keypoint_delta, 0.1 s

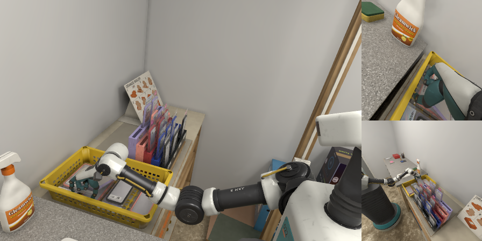R -269 718 698, -2 100 -7, -99 -1 16, 39, tips 16 20 124, 21 42 63, 3 106 125, -10 38 59, -21 38 54. Base. Camera 1650, 6 45 89, 99 -13 0

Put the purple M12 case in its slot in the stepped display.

R504487512480498487509497483t499507499i500500500m501493501r500500500l501500500 B500500500
